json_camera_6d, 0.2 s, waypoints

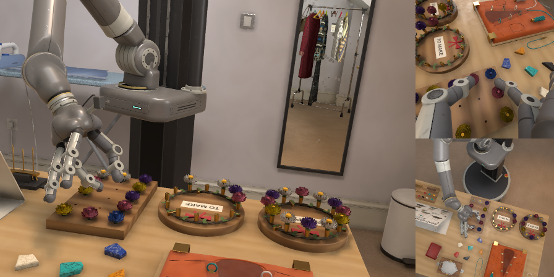R -221 85 899, 53 84 -11, -48 19 -86, 39, tips 0 -32 176, 30 124 157, 0 30 178, -30 125 157. Camera 453, 8 -96 -28
{"arm": {"position": [-0.221, 0.085, 0.899], "rotation": [0.699, -0.507, -0.504, -0.482, 0.188, -0.856], "gripper": 0.039, "thumb": [0.000, -0.032, 0.176], "index": [0.030, 0.124, 0.157], "middle": [0.000, 0.030, 0.178], "ring": [-0.030, 0.125, 0.157]}}

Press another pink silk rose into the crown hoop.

{"arm": {"position": [-0.248, 0.110, 0.881], "rotation": [0.701, -0.534, -0.473, -0.443, 0.193, -0.875], "gripper": 0.039, "thumb": [0.000, -0.032, 0.176], "index": [0.030, 0.124, 0.158], "middle": [0.000, 0.030, 0.178], "ring": [-0.030, 0.125, 0.157]}}
